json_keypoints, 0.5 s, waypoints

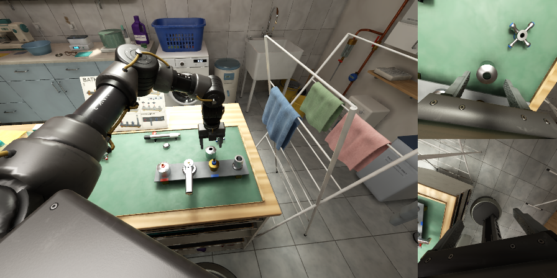R 340 -300 325, 0 0 -100, -42 -91 0, 110. L 584 235 85, 0 0 -100, 52 -86 0, 75. Base. Camera 123 34 649, 63 29 -72, 42 -91 0
{"right": {"points": [340.7, -300.0, 445.4, 367.9, -241.1, 325.3, 312.6, -358.8, 325.5]}, "left": {"points": [583.6, 234.5, 204.6, 608.0, 194.4, 84.5, 559.2, 275.3, 84.7]}, "base": [0.0, 0.0, 0.000]}

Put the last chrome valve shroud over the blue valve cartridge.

{"right": {"points": [340.7, -299.7, 445.4, 367.8, -240.9, 325.3, 312.6, -358.6, 325.5]}, "left": {"points": [582.3, 235.3, 161.7, 606.6, 195.2, 41.6, 557.7, 276.1, 41.9]}}
